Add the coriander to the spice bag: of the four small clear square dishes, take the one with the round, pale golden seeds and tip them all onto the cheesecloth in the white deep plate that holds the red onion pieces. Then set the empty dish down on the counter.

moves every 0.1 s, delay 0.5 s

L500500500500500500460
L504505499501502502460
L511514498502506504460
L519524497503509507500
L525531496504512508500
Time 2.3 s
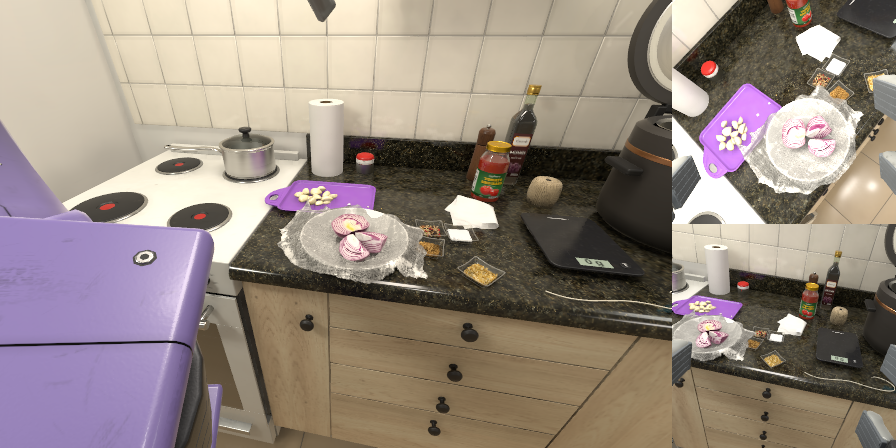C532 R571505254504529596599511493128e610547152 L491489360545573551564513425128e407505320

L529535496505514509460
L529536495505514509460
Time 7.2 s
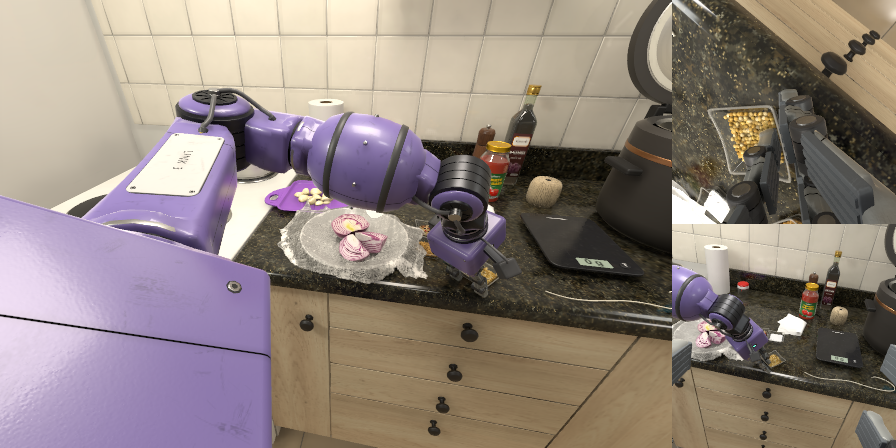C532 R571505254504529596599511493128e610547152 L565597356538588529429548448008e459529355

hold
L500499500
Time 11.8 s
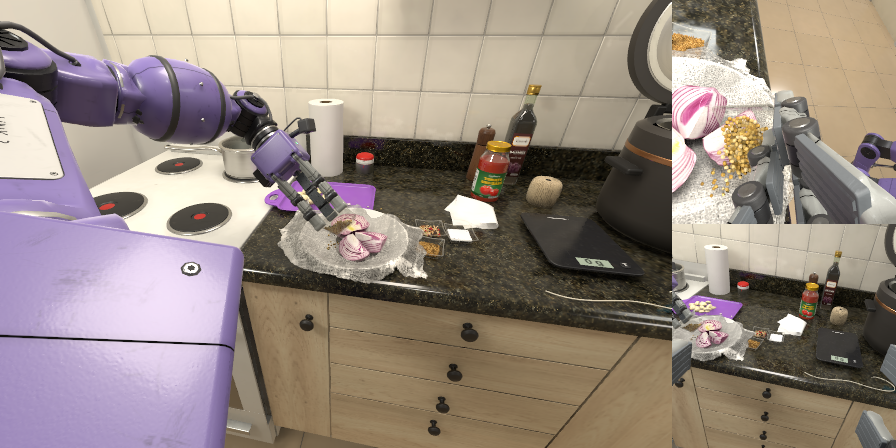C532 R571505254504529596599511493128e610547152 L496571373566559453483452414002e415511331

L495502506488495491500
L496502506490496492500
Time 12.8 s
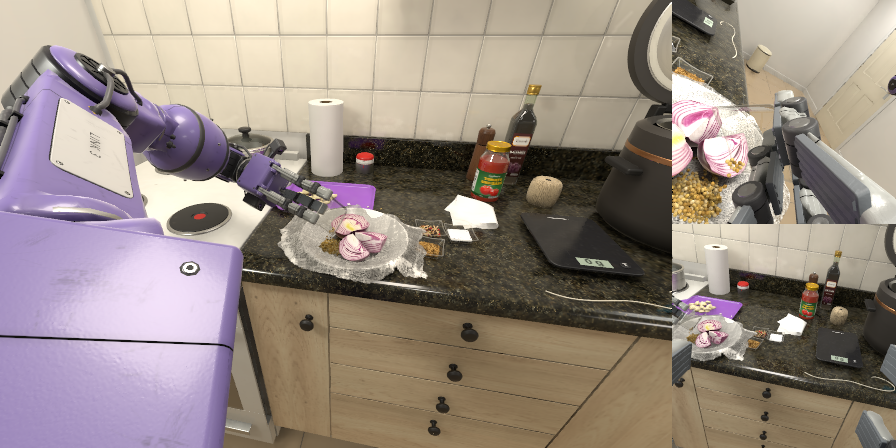C532 R571505254504529596599511493128e610547152 L491571379584515449476426438002e426517341

hold
hold
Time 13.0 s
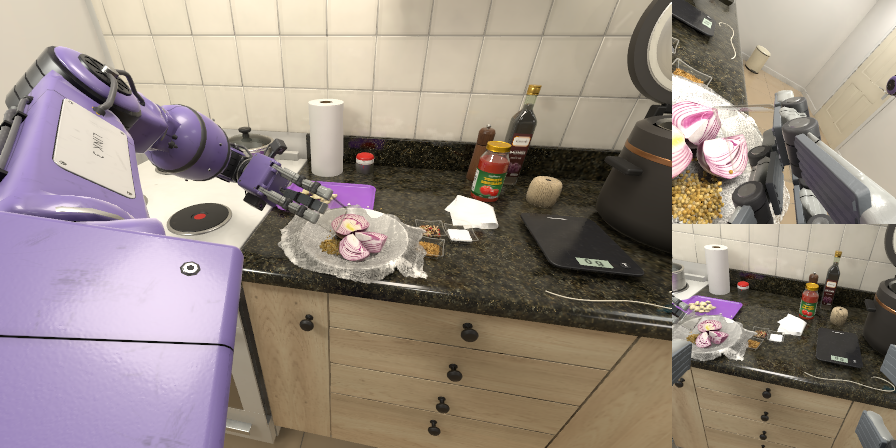C532 R571505254504529596599511493128e610547152 L491571380584515448475426438002e426517341

hold
hold
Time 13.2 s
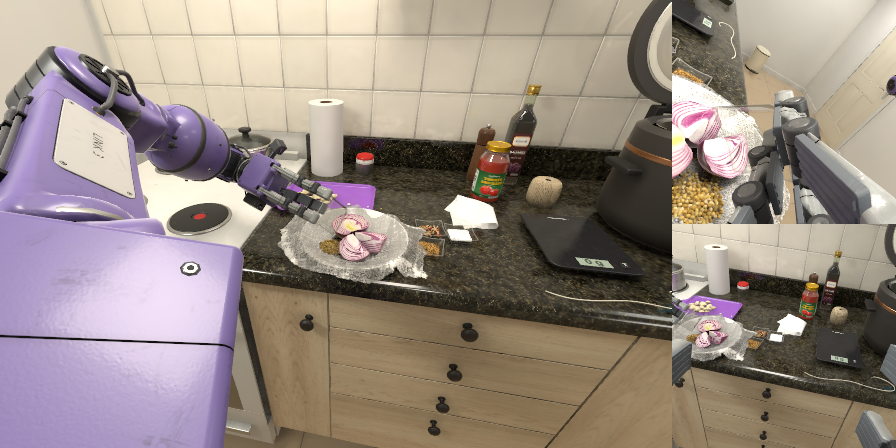C532 R571505254504529596599511493128e610547152 L491572380584515448475426438002e426517341

hold
L501499499504501501500
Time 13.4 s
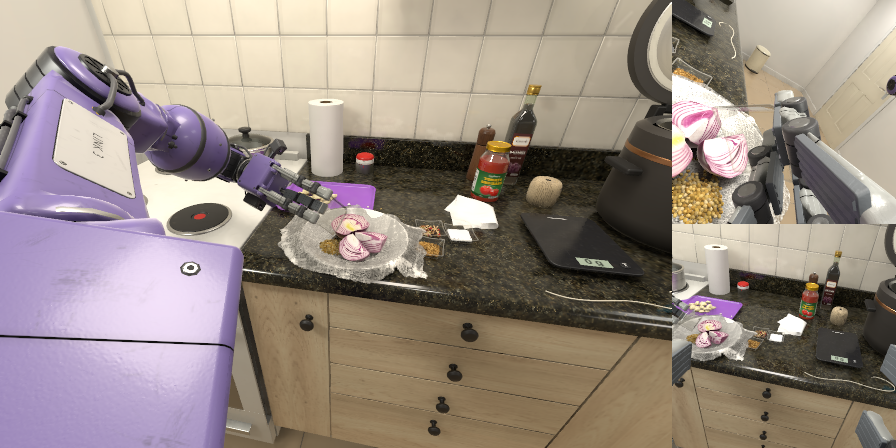C532 R571505254504529596599511493128e610547152 L491571380584515448475426438002e426517341

L503497498509503502500
L506493497513505503500
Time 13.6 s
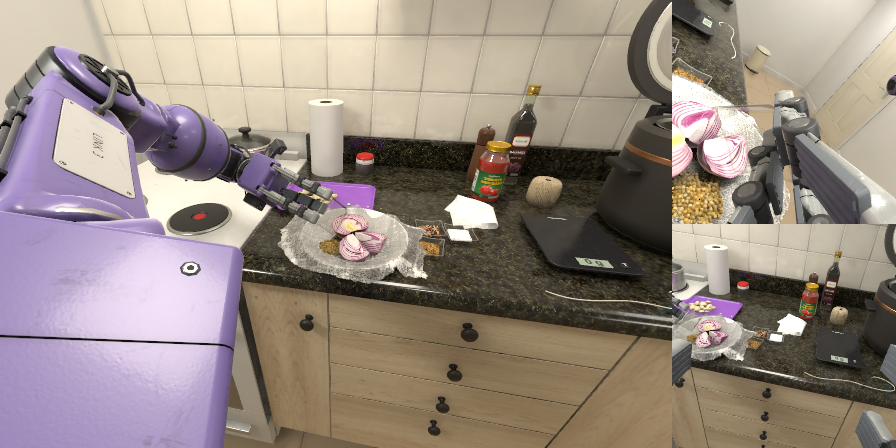C532 R571505254504529596599511493128e610547152 L491572380584515448475426438002e426517341

L510491496515505504500
L513494495516505504500
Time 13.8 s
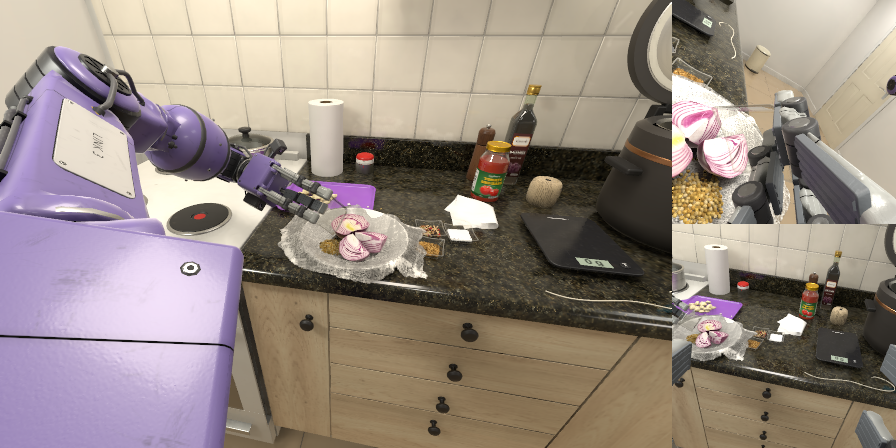C532 R571505254504529596599511493128e610547152 L491571380584515448475426438002e426517341

L517497494517506504500
L521499493517506504500
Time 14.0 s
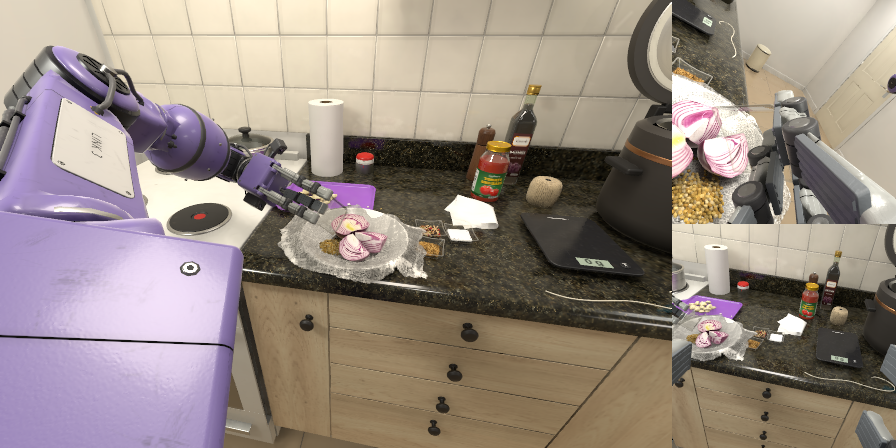C532 R571505254504529596599511493128e610547152 L492571379584517448475427436002e426517341

L523501493516505504500
L525502492516505504500e496500497
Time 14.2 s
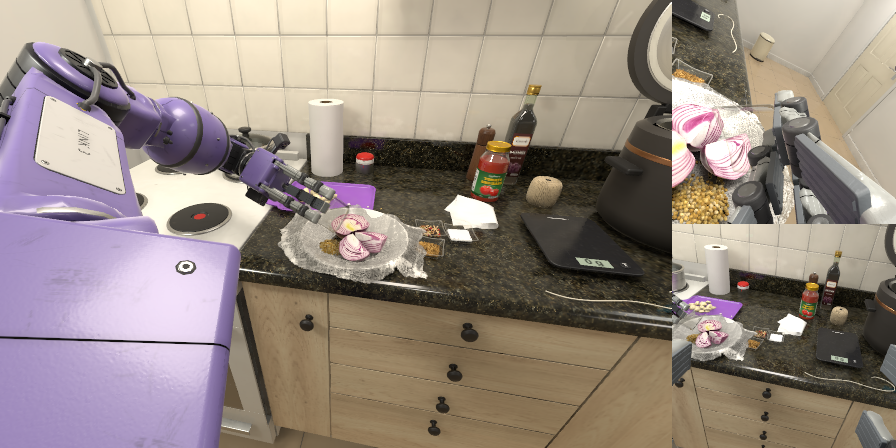C532 R571505254504529596599511493128e610547152 L493570379581524447474433430002e424516339

L528502491517505504500e498501499
L531502491517505504500
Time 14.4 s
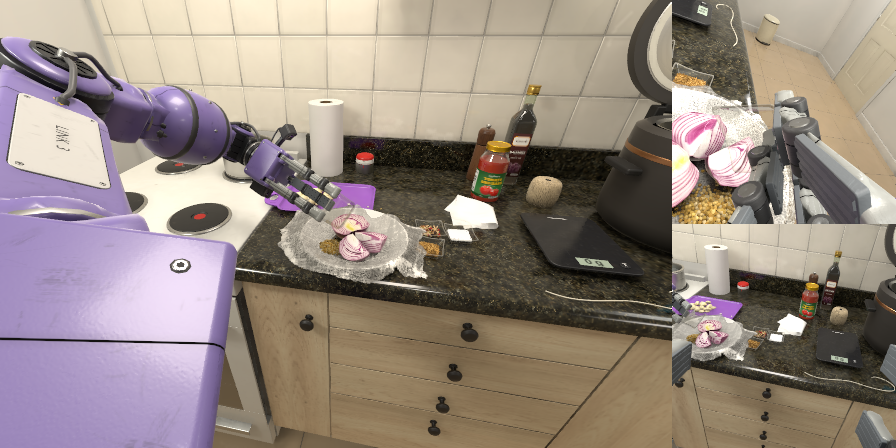C532 R571505254504529596599511493128e610547152 L496569378578533447473441424002e421515337

L532504490516505504500
L533504490516506503500
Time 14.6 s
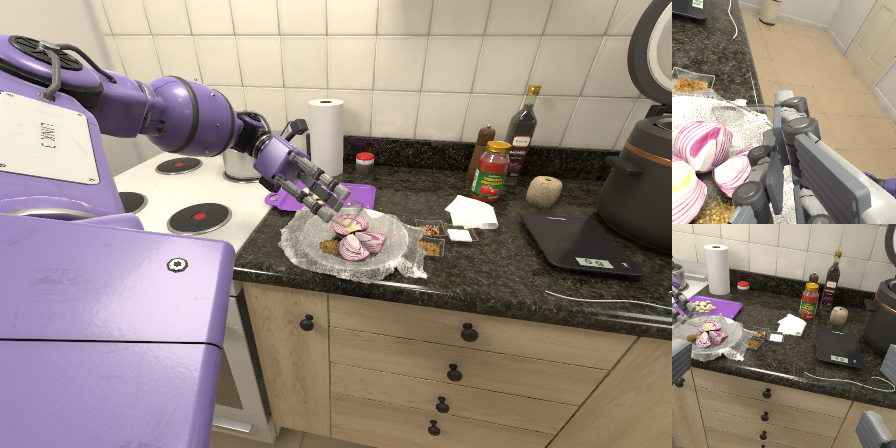C532 R571505254504529596599511493128e610547152 L500568376574543449471451418002e420514336

L533504490517506503500
L534504490517505504500
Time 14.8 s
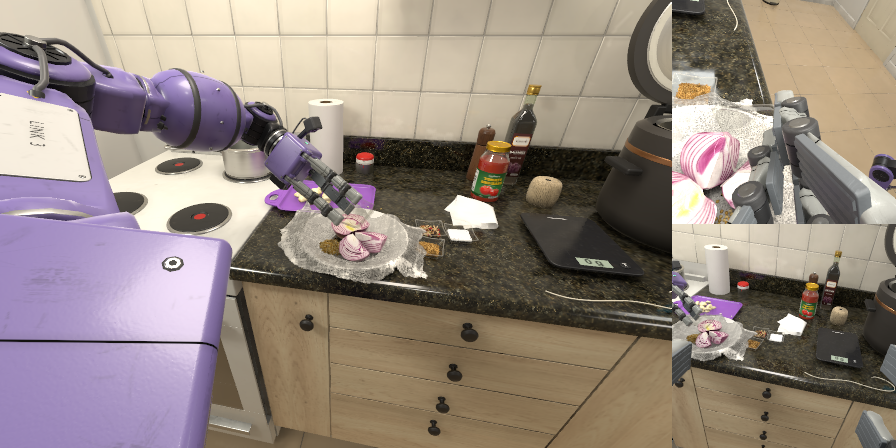C532 R571505254504529596599511493128e610547152 L506569374571551451469460414002e419514336

L535504489516505504500
L535504489516505504500
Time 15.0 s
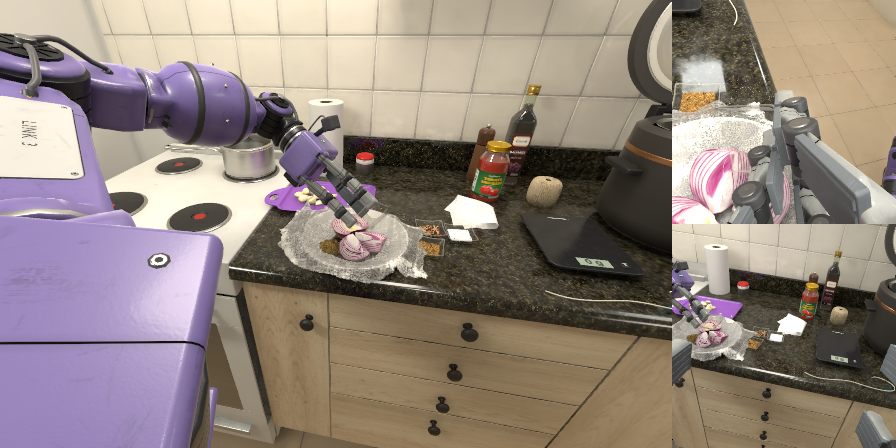C532 R571505254504529596599511493128e610547152 L513569372567559456467471410002e420513336

L534504490517506504500
L532504490517506504500
